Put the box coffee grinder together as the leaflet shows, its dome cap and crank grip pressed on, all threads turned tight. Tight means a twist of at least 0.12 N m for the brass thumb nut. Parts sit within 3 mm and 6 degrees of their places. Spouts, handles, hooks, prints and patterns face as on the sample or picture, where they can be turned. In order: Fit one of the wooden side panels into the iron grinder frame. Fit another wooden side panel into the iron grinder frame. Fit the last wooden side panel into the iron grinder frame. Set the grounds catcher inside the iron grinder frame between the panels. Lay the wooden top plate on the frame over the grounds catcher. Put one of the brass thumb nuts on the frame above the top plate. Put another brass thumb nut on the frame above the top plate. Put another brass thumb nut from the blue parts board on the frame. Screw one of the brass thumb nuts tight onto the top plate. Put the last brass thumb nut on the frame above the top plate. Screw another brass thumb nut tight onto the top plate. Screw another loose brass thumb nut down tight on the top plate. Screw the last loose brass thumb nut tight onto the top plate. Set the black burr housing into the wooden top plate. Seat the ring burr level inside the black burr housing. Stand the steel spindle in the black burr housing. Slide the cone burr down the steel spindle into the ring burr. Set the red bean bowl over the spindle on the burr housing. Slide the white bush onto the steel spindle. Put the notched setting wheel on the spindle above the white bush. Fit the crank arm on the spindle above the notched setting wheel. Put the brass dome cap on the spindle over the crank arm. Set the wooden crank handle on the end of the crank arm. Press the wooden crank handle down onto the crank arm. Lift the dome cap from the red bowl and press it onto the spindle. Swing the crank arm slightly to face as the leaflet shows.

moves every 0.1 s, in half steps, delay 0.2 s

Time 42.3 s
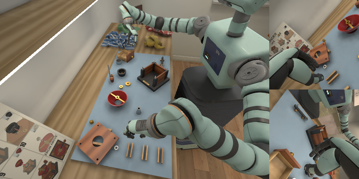C550 R493616448470591472576505435020t513523605i518556605m504556605e546604502 L505611293500600501599500484017t513475605i518446606m504445605e592599272

R504518500
hold
hold
R502496502
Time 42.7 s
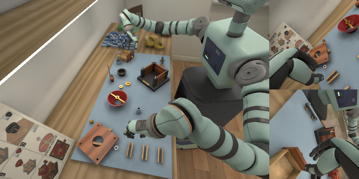C550 R494625448468590471580509440020t513523605i518556605m504556605e547611500 L505611294500600501599500484017t513475605i518446606m504445605e592599272

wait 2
R502512502
R500526502t500504500i500498500m500498500
R500530502t500506500i500496500m500496500
R502526502i500496500m500496500
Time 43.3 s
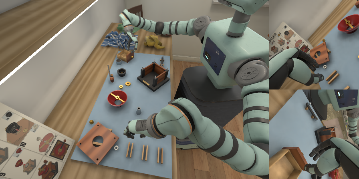C550 R494625448468590471580509440020t513523605i518556605m504556605e548611500 L505611294500600501599500484017t513475605i518446606m504445605e592599272

R504514502t500505500i500495500m500496500
Rt500505500i500495500m500496500
Rt500505500i500495500m500496500
Rt500505500i500495500m500496500
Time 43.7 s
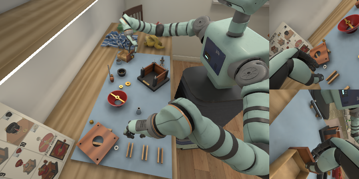C550 R493632448468590471580509440010t513529605i518551605m504552605e549615500 L505611294500600501599500484017t513475605i518446606m504445605e592599272

Rt500500499i500500499m500495500
Rt500505498i500497499m500499500
Rt501511496i500494498m500499499
Rt501516494i499491497m500498498
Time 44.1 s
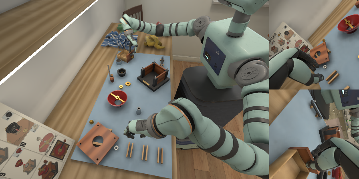C550 R494632448468590471580509440005t513531605i518548606m503549605e549615500 L505611293500600501599500484017t513475605i518446606m504445605e592599272

Rt501516495m500497498
Ri499491496m500496498
R502494500t502514495
R502480500
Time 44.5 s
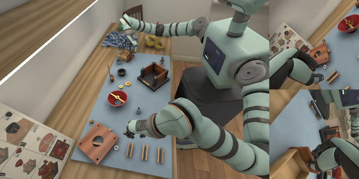C550 R494632448468590471580509440003t513532604i518548605m503548605e549615500 L505611294500600501599500484017t513475605i518446606m504445605e592599272

R504462496500504498500
R509446484500512496500
R515438473502520494500
R519442465502528492500
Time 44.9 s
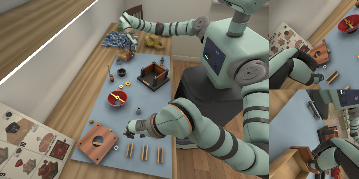C550 R494628448469590471579508439003t513533605i518548605m503548605e548612500 L505611294500600501599500484017t513475605i518446606m504445605e592599272

R519452459500532490500
R519462459500532492500
R519468459502532492500e492496488
R521472459502532492500
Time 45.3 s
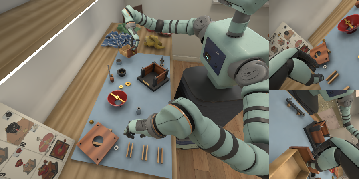C550 R496618441469592478568505427003t513533605i518548605m503548605e546607501 L505611293500600501599500484017t513475605i518446606m504445605e592599272

R521474459502532494500
R519476459502532496500
R519480459502532496500
R521480459502532496500
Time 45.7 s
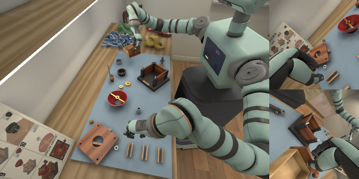C550 R501611431470595488545503411003t513533605i518548605m503548605e545605499 L505611293500600501599500484017t513475605i518446606m504445605e592599272

R521482459502534496500
R521482459500534498500
R519484459502532500500
R519486461502532500500
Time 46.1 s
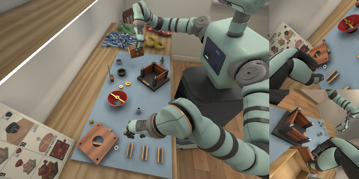C550 R504608423471596497525504403003t513533605i518548605m503548605e543601497 L505611293500600501599500484017t513475605i518446606m504445605e592599272

R521486461502534500500
R521486459502534502500
R519486459502532502500t500514495e481474465
R519486461502532502500e481472461
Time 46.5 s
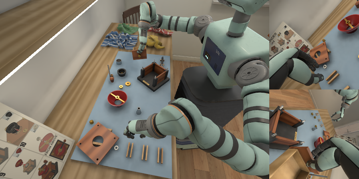C550 R508605413472596507496506400003t513533605i518548605m503548605e540595493 L505611293500600501599500484017t513475605i518446606m504445605e592599272

R521488459504534504500
R521490459504534504500
R521492459502532504500
R521492461502532506500
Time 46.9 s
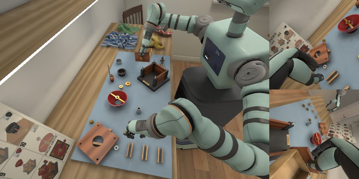C550 R512603404473595517470509405003t512533605i518548605m503548605e536587485 L505611293500600501599500484017t513475605i518446606m504445605e592599272

R521494461504532506500
R519500461504532506500
R519504461502532508500
R519512463502530510500
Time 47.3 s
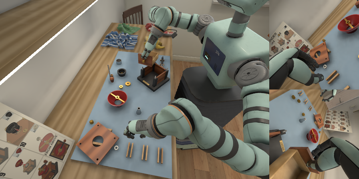C550 R516602395475593527447510416003t512532605i518548605m503548605e534577474 L505611293500600501599500484017t513475605i518446606m504445605e592599272

R517518469502526510500
R511524480502518506500
R508526490500508502500e497514474
R504516498e496520490
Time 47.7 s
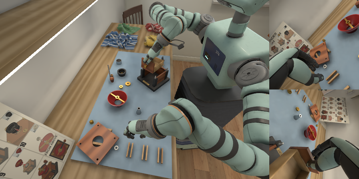C550 R519604387476591534431508428003t512532605i518548605m503548605e534568461 L505611293500600501599500484017t513475605i518446606m504445605e592599272

R504502502500500500500e498510496
R502496504
hold
hold
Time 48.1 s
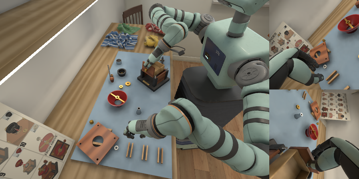C550 R520609385477590536426508433003t512532605i518548605m503548605e533570458 L505611293500600501599500484017t513475605i518446606m504445605e592599272

hold
R502498504
hold
R502496504
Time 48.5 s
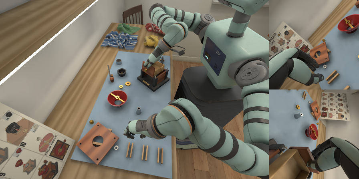C550 R520609385476590536426508433003t512532605i518548605m503548605e533570458 L505611293500600501599500484017t513475605i518446606m504445605e592599272

hold
hold
hold
R502500502502502498500
R502502502
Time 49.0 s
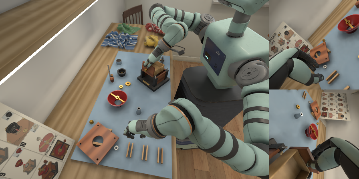C550 R520609385476590536426508433003t512532605i518548605m503548605e533570459 L505611293500600501599500484017t513475605i518446606m504445605e592599272

R502502502504502498500
R502502502504504498500
hold
R502498502
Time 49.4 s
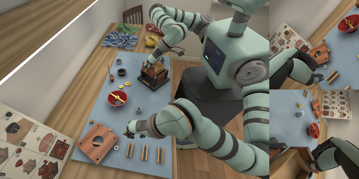C550 R520610385479590539425511434003t512532605i518548605m503548605e533570458 L505611293500600501599500484017t513475605i518446606m504445605e592599272

hold
hold
R502500502
R502504502
R504504502
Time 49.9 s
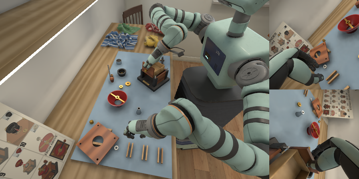C550 R520610385479590539425511435003t512532605i518548605m503548605e533569457 L505611293500600501599500484017t513475605i518446606m504445605e592599272

R504504502
R502502502t502514495m501495498
R502498504500500498500
hold
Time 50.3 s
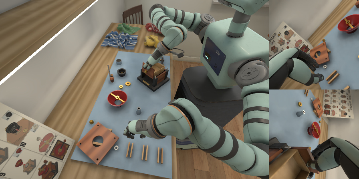C550 R520612385479590539425511435003t512532605i518548605m503548605e533570457 L505611293500600501599500484017t513475605i518446606m504445605e592599272

hold
R502512502500498500500
R504526504500496500500
R506534506
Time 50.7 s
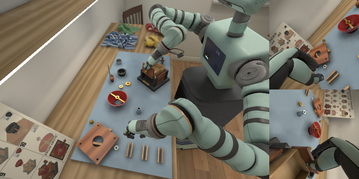C550 R520612386480590539425512435003t513532605i518548605m504548605e533570457 L505611293500600501599500484017t513475605i518446606m504445605e592599272

R506536508
R506536506
R506536506
R504528504e496532500
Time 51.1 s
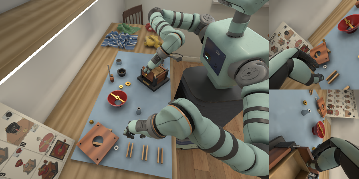C550 R521620386479590539426512434003t513532605i518548605m504548605e532575458 L505611293500600501599500484017t513475605i518446606m504445605e592599272

R504518502
R502508502
hold
hold
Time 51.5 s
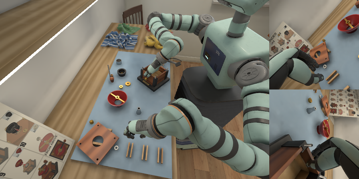C550 R521627387479590539426512434003t513532605i518548605m504548605e531581458 L505611293500600501599500484017t513475605i518446606m504445605e592599272

Rt501511496i500493498m500497498 L500478502500498500500t500502500i500498500m499499500
R502494502t500504499i500498499m500499499 L496460504500494500500t500508500i500493500m499493500
R502478502t500499500i500501500m500501500 L484456509500484500500t500513500i500487500m500488500
R500460506t500499500m500501500 L472462515500474500500t500516500i500485500m500485500
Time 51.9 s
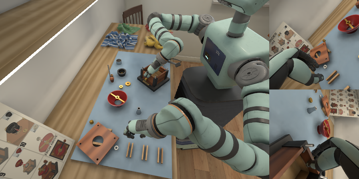C550 R521627386479590539426512434003t513532605i518548605m504548605e531581458 L505610293500600501599500485017t513476605i518446606m504445605e591598272

R493442522496502500500t500498500i500502500m500502500 L467478517498468500500m500489500
R483432543492504498500t500498500i500502500m500503500 L465494517498464502500
R474436567490508498500t499493499i500505499m500506500 L463506519498462502500
R467448587488512498500t499494499i500505500m500504500e515496594 L463516519500462500500
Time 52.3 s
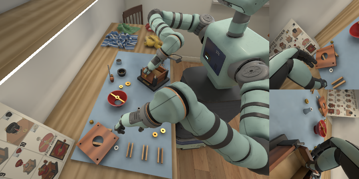C550 R521620388480590538426511434007t514530605i518550605m504549605e532576461 L499603295500600501600500502047t513491605i518431606m503431605e584593275

R461460595486512496500t499496499i500502500e521512601 L461520519500464500500
R461468597484512497500t500499500e529516601 L463524519498464502500
R461474599484514497500e535520597 L463528517498464502500
R461478599486514496500 L463530517500464500500
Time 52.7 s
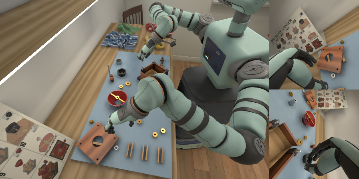C550 R514609403483593532422507438017t513524604i518555605m504554605e536574481 L491606298500600501596499528052t513493605i518429606m503429605e575593281

R459480599486514496500 L463532517500462500500
R457482599486514496500 L463534517498462502500
R459484599486514494500 L465540517498464502500
R459482599486514494500 L465548517500464500500
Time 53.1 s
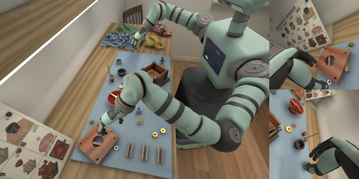C550 R504604427489597520415502447017t513524605i518554605m504554605e545577501 L481614302500600501583499556052t513493605i518429606m503429605e566595289

R461482599486514494500 L466558515500468500500
R461484597488514494500 L472564513498472500500
R463484589488512494500 L484554509498482502500
R467486579488510496500 L494538504500492502500
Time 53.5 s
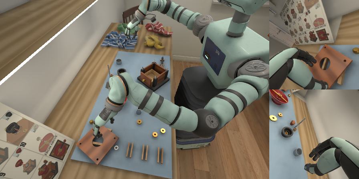C550 R496601446494599511411500455017t513524605i518554605m504554605e557578515 L473623306500600500566499575052t513493605i518429606m503429605e557598300

R478488561492508496500 L502520500
R487490538496506498500 L504504498
R495494518
R500496504500502500500
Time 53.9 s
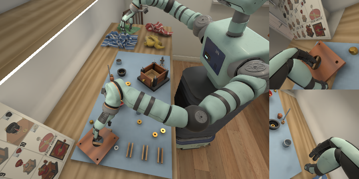C550 R488599466500600500407500463017t513524605i518554605m504554605e563578520 L470634307500600500557500582052t513493605i518429606m503429605e555601305

hold
hold
hold
hold
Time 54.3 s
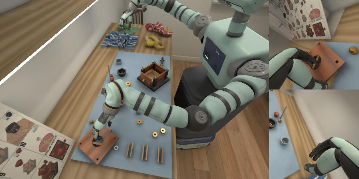C550 R487598468500600500407500465017t513524605i518554605m504554605e564578520 L469634307500600500557500582052t513493605i518429606m503429605e555601305

R502496496
R504496494 L506496500
hold
hold
hold
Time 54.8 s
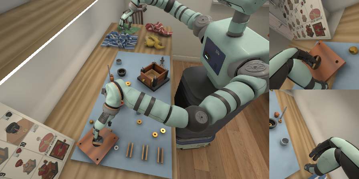C550 R487598468500600500407500464017t513524605i518554605m504554605e563578520 L470634307500600500557500582052t513493605i518429606m503429605e555601304

R504482496t500499500i500502500m499501500
R506466488502498502500
R515458465506496502500
R524458441508494504500
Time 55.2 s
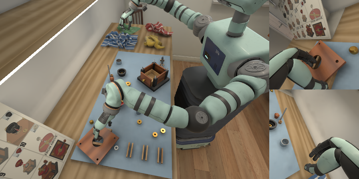C550 R487596467500600500407500464018t513524605i518555605m504555605e563578520 L470634307500600500557500582052t513493605i518429606m503429605e555601304

R531472421510490506500
R537488409512488506500
R539502405512488506500
R539512405512490506500
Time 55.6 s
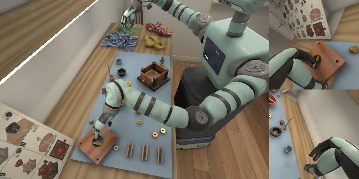C550 R492589453496600507409500459020t513523605i518556605m503555605e558574515 L470634307500600500557500582052t513493605i518429606m503429605e555601304

R537516407512490506500
R537520407512488506500
R537524407512488506500
R537524409512490506500
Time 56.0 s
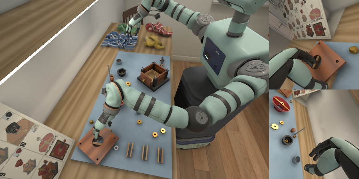C550 R500593433491598517413500451020t513523605i518556605m503555605e549572505 L470634307500600500557500582052t513493605i518429606m503429605e555601304

R537526409512490504500e457502421
R537530411512488504500e461506417
R537532413512488504500e467506413
R537534413512490504500
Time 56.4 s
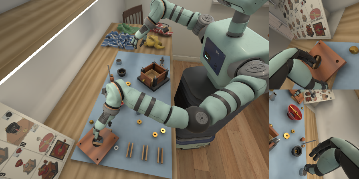C550 R507599412486596526417502445020t513523605i518556605m503555605e540571490 L470635307500600500557500582052t513493605i518429606m503429605e555601304

R535542415512490504500
R531546419510490504500
R528548433508492502500
R522550449506494502500
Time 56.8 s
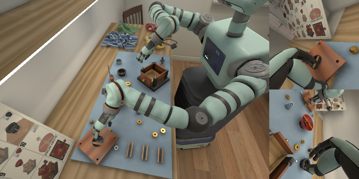C550 R513607396482593533421506439020t513523605i518556605m503555605e534570470 L470634307500600500557500582052t513493605i518429606m503429605e555601304

R515542471504496502500 L502496502
R508532490
R504516498
hold
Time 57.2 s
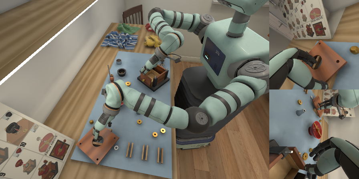C550 R518618384479590538423508436020t513523605i518556605m503555605e532574456 L470635307500600500557500582052t513493605i518429606m503429605e555601304

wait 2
L504496502
R502498504
R502498506
R502496506
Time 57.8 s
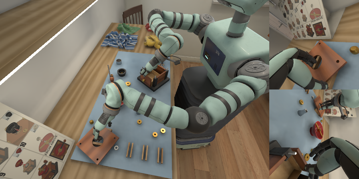C550 R518620383479590537424508436020t513523605i518556605m503555605e532576455 L470634307500600500557500582052t513493605i518429606m503429605e555601304

R502496504
hold
hold
R502512502
R502526502t500503500i500498500m500498500
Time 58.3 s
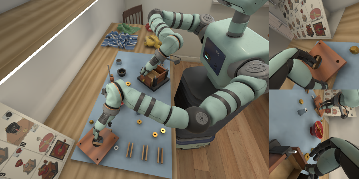C550 R518620384479590537424508436020t513523605i518556605m503555605e532576456 L470634307500600500557500582052t513493605i518429606m503429605e555601304

R502528502t500506500i500496500m500496500
R502524502i500496500e498528498
R502514504t500505500i500496500m500496500e498524502
Rt500505500i500496500m500496500
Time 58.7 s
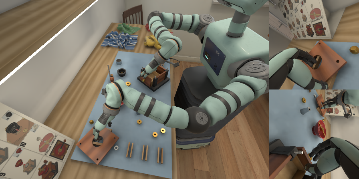C550 R518624384479590537424508436018t513524605i518555605m503554605e532579456 L470635307500600500557500582052t513493605i518429606m503429605e555601304

R502498502t500505500i500496500m500496500
Rt500505500i500495500m500496500
Rt500500499i500495500m501500500
Rt500505498i500498499m501499499
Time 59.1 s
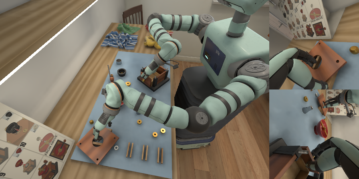C550 R518627384479590537424508436006t513531605i518550605m503549605e532581456 L470634307500600500557500582052t513493605i518429606m503429605e555601304

Rt501511496i499496497m500498498
Rt502516494i499493496m500496498
hold
Rt501513495
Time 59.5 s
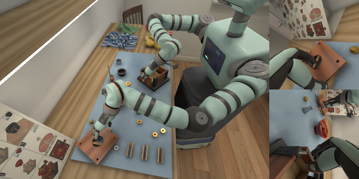C550 R518627384479590537424508436005t513531605i518548606m504549605e532581456 L470635307500600500557500582052t513493605i518429606m503429605e555601304

R504496502i500492497
R506496506500496500500m500495498
R508496510500494500500
R508496510500496500500
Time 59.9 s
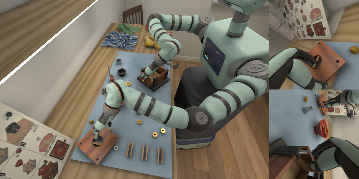C550 R518627384479590537424508436003t513533604i518548605m503549605e532581456 L470634307500600500557500582052t513493605i518429606m503429605e555601304

R510496510500498500500
R512496510500498500500
R510496510
R510496510
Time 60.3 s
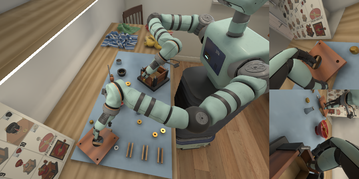C550 R519627385477590537426508434003t513533604i518548605m503548605e531582458 L470634307500600500557500582052t513493605i518429606m503429605e555601304

R508498510
R506498506
hold
hold
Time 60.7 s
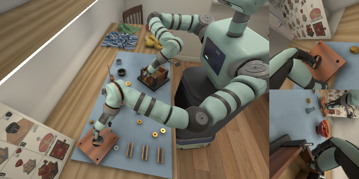C550 R521627387477590536426508433003t513533604i518548605m503548605e532581460 L470634307500600500557500582052t513493605i518429606m503429605e555601304

hold
Rt500507498i499496499m500498499
Rt499500500i500499500m500499500
Rt500499500i500501500m500501500
Rt500499500i500502500m500502500
Rt500498500i500502500m500503500
Rt500498500i500503500m500503500
Rt500494500i500504500m500504500
Ri500503500
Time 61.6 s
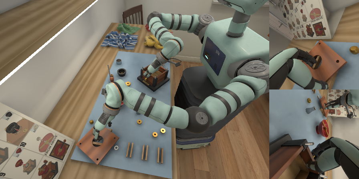C550 R521627387477590537426508433008t512530605i518551605m503551605e532581459 L470634307500600500557500582052t513493605i518429606m503429605e555601304

hold
hold
R502492502
R502482502
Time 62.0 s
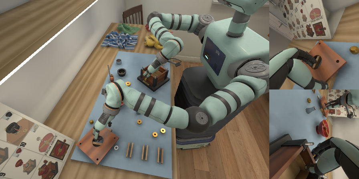C550 R521627387477590537426508433016t512525605i518554605m503554605e532581459 L470635307500600500557500582052t513493605i518429606m503429605e555601304

R502468504
R502456502
R496448514498502500500
R485442539494504498500
